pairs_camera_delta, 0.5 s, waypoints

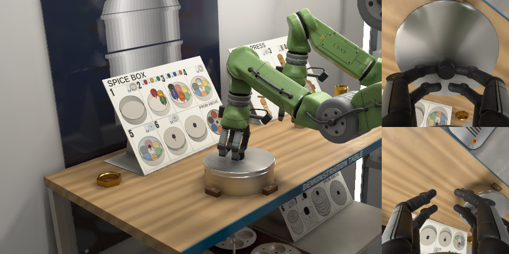R 277 -36 1389, -9 94 34, -20 32 -93, 34, tips 18 -24 146, 18 25 146, -18 25 147, -18 -25 147. L 112 78 1304, -7 93 37, -36 32 -88, 25, tips 18 22 130, 18 -20 130, -18 -14 128, -18 13 128. Base. Camera 562, -6 -95 -31

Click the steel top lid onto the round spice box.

R: position x=+0 y=+0 z=+0 grip=+1 thumb thumb_x=+0 thumb_y=-1 thumb_z=+0 index index_x=+0 index_y=+0 index_z=+0 middle middle_x=+0 middle_y=+0 middle_z=+0 ring ring_x=+0 ring_y=+1 ring_z=-1 | L: position x=+0 y=-6 z=-2 rotation rx=+0.0 ry=+0.0 rz=+0.1 grip=-15 thumb thumb_x=+0 thumb_y=-4 thumb_z=-1 index index_x=-2 index_y=+4 index_z=-1 middle middle_x=+0 middle_y=-1 middle_z=+1 ring ring_x=+0 ring_y=+1 ring_z=+1 | base forward=+0 left=+0 turn_left=+0.0
